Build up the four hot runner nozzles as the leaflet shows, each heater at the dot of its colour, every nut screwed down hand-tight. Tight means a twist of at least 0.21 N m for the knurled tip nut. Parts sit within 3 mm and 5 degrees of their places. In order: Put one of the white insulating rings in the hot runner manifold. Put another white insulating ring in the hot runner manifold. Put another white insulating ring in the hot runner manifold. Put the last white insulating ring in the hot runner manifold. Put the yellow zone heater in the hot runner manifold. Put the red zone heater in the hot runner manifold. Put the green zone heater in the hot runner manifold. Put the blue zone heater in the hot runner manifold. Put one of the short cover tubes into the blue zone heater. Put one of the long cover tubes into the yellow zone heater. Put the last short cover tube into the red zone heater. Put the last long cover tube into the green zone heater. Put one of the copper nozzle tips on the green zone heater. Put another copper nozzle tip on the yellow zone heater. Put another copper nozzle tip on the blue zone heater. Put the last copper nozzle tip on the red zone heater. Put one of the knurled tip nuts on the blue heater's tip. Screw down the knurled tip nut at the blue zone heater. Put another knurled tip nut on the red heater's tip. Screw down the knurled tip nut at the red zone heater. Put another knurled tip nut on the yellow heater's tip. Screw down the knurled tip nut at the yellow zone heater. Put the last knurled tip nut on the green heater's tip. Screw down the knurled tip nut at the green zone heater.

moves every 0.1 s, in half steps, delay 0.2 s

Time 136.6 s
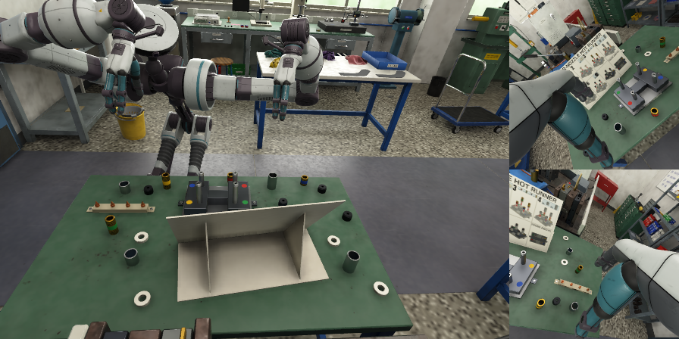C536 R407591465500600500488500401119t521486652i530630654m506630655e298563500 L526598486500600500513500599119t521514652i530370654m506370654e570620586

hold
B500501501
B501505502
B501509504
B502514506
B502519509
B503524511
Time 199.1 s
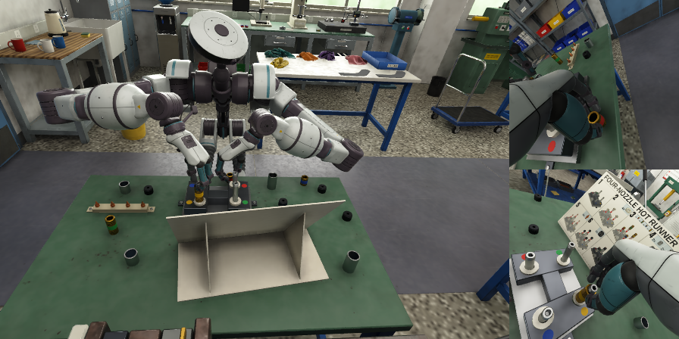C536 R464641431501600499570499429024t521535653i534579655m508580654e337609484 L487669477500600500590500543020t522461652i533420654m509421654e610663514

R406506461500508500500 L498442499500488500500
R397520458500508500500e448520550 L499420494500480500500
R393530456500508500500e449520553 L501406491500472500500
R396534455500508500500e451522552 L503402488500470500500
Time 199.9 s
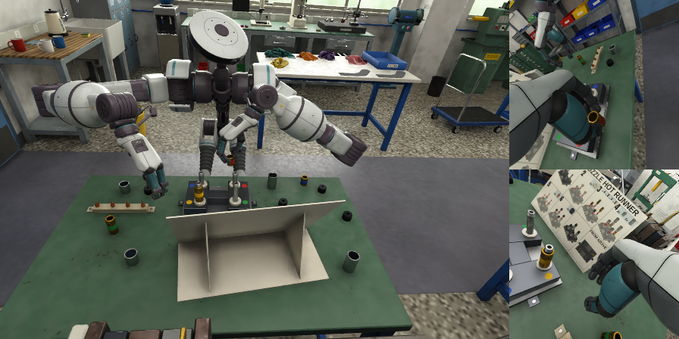C536 R430641416501600499563499423036t521530653i534586655m509586654e321613500 L487643474499600499578501563019t522461652i534421654m509422653e606647502

R406534461500508500500 L518490433500476500500
R419528464499508502500 L518506436498480499500
R440522475 L514516455498484499500
R461512483 L507520474498490499500
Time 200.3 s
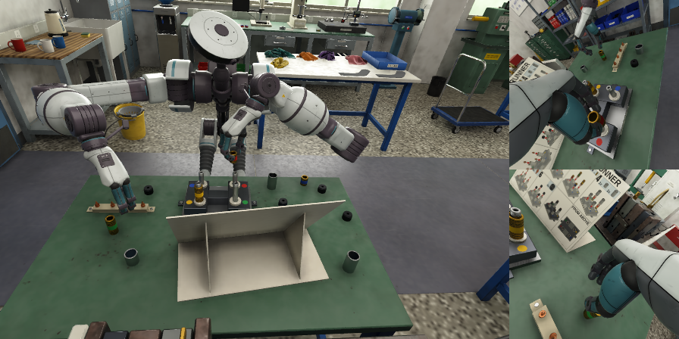C536 R410648408501600499559499419036t521530653i534586655m509586654e315616509 L490635462500600500565500576019t521461652i534421654m509422653e604640498

R481506493500502500500
L501506498
hold
hold
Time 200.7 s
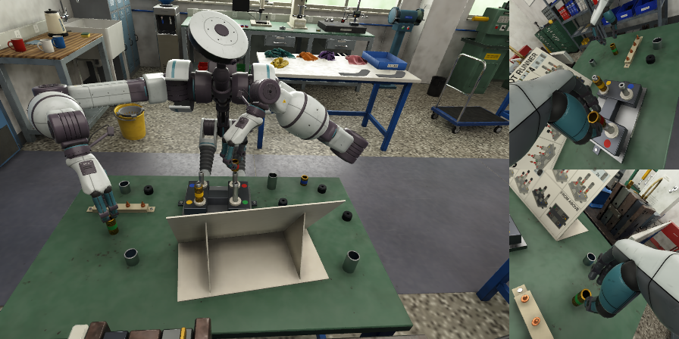C536 R400652404500600499557499418036t521530653i534586655m509586654e313618512 L492638455500600500558500581019t521461652i534421654m509422653e604642498

R502514501 L501508503
R502530501 L501518506
R500540500 L502522504500498500500
R500540500 L502522501
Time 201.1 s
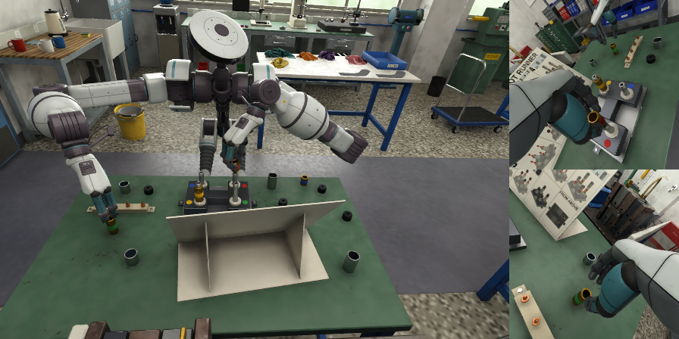C536 R400652404500600499557499418036t521530653i534586655m509586654e313618512 L492638455500600500559500581019t521461652i534421654m509422653e604642499

R499534502e497502505 L500532500
R500524500 L500544500
L501548498
R500504500 L503544499
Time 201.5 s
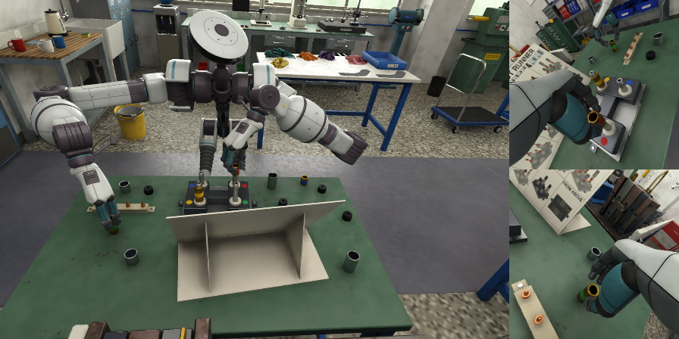C536 R400661404500600500557500418036t521530653i534586655m509586654e313620512 L492644456500600500558500582019t521461652i534421654m509422653e605645501

L502534501
L500524500
hold
L500504500
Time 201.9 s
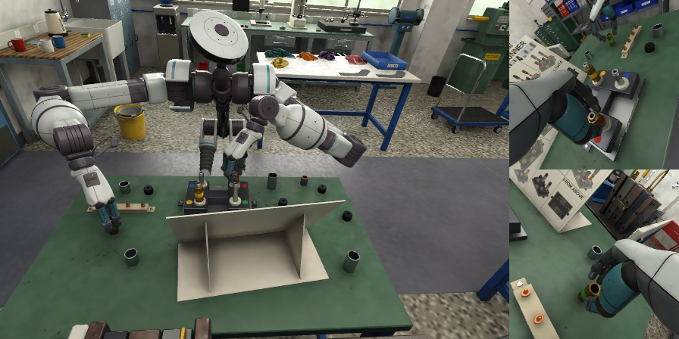C536 R400662404500600499557499418036t521530653i534586655m509586654e312620513 L493653456500600500558500582019t522461652i534421654m509422653e607650504

hold
hold
Rt501502500i500498500m500499500 L500502500500502500500t501491498i499506498m499504499
R500500500500498500500t501505500i500495500m500495500 Lt500497499i500502499m500501499
Rt500508500i500492500m500492500 Lt500501500i500499500m500499500
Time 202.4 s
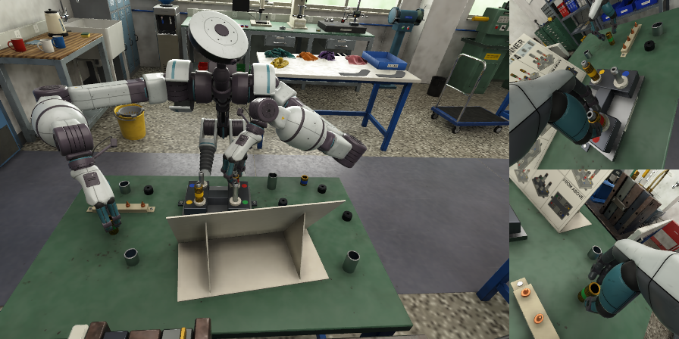C536 R400662404500600499557499418036t521530653i534586655m509586654e312620513 L493654456500600500558500582019t521461652i534421654m509422653e607651505

R500500500500498500500t500510500i500490500m500490500 L500498500
Rt500504500i500496500 L500484500i500499500m500499500
R500500500500498500500i500500499m500501499 L500468500t500501500i500499500m500499500
Rt501508497i499499498m499499498 L503446499500498500500t500503500i500497500m500497500e498464485
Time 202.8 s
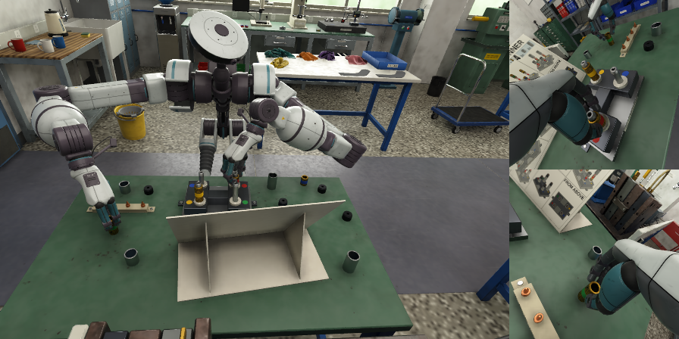C536 R400662404500600499558499418022t521536653i534578655m509579654e312620513 L493654456500600500559500581022t521463652i534420654m509421653e607651505

R500498500t502514495i499496498m499497497 L510436504t500506500i500495500m500495500
R504482500t501512496m499495498 L532446513
R512462503500504500500t501512497i499492499m500493498 L557470521t500504501m500497501
R539442505t500511497i499491498 L582494527m500498501
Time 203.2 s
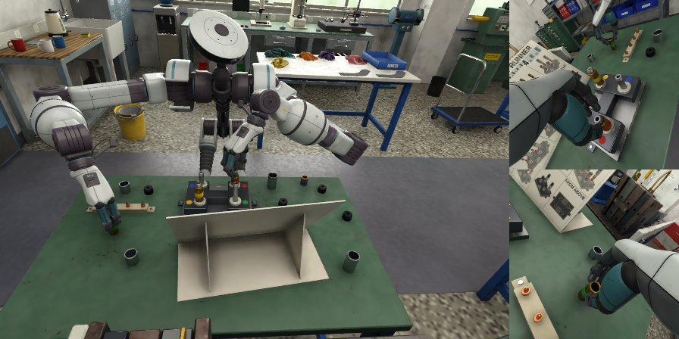C536 R400662404500600499558499419020t522539652i533579654m509579654e312620513 L493644456500600499558501582028t521465652i534417654m509418653e606645502

R567434509m500493498 L598512532t500502501
R593438513t500513497m500493498 L603524535
R604448515e542472444 L600530536
R610458516e545470443 L598532535
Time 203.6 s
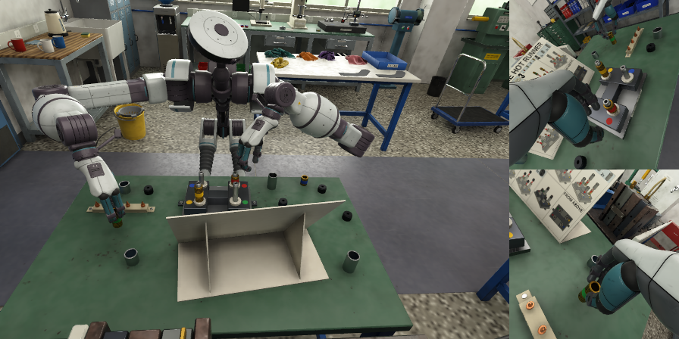C536 R407652405501600499557499418018t522539652i534577654m509578654e315618509 L508642461500600499558501582035t521470653i534414654m509414654e618643516

R611460514 L598532535
R613464515 L599530533
R613466515e558476440 L598532535
R612466517e562470442 L597532534
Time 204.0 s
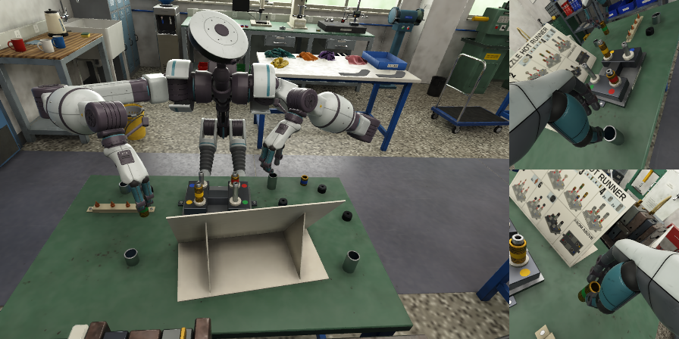C536 R429643408500600499557499418018t522538653i534577654m509578654e324612497 L528648468500600499558500582035t521470654i534414654m509414654e633640544

R611464519e566472442 L597532534
R610464523e570472444 L587528530
R610464528e572470448 L574522524
R607466533e572470452 L553516516
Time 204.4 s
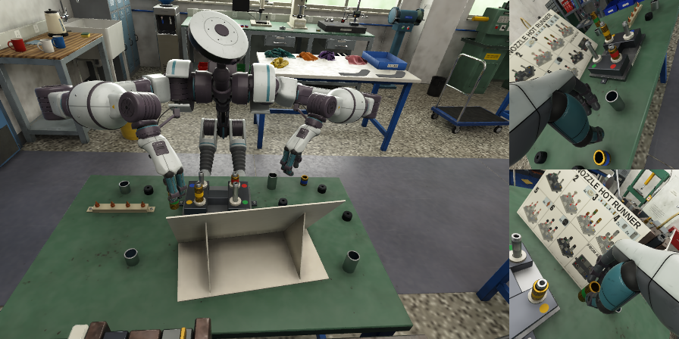C536 R452636411500600500557500418018t522538653i534577654m509578654e336607485 L548655475500600500558500581035t521470654i534414654m509414654e641624575

R604464538e574468456 L536510510
R599466549e570464463 L517508506
R594464558e566462470
R581472564e560466476
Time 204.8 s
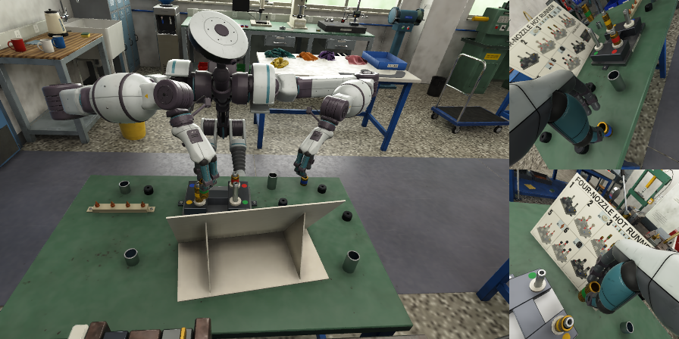C536 R473629418500600500557500418018t522538653i534577654m509578654e351601475 L559658478500600500558500581035t521470654i534414654m509414654e640608592

R567480560e549472481 Le502506501
R544498543
R526510526
R511510509
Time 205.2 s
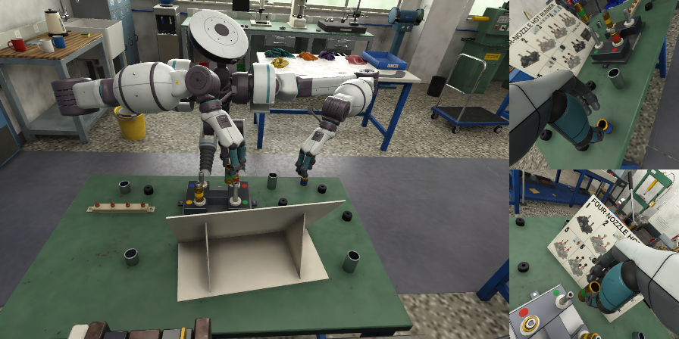C536 R491623430500600499557499418018t522538653i534577654m509578654e363594469 L560659479500600500558500582035t521470654i534414654m509414654e640607593

hold
hold
hold
R500510500 L499514502
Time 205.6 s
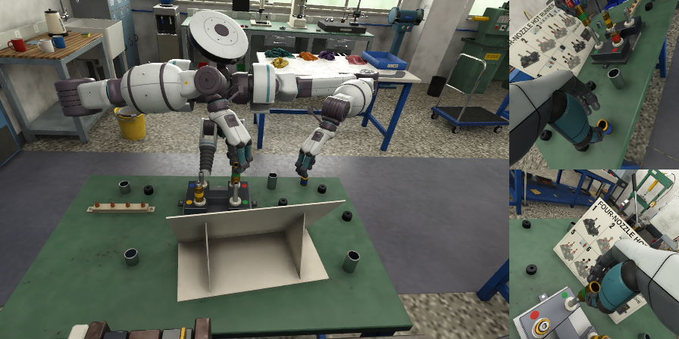C536 R494625433500600499557499418018t522538653i534577654m509578654e366594468 L560659478500600500558500582035t521470654i534414654m509414654e640608593

R502518501 L499530502
R502524501 L500540500
R500522500 L502540501
R500530500 L502534501
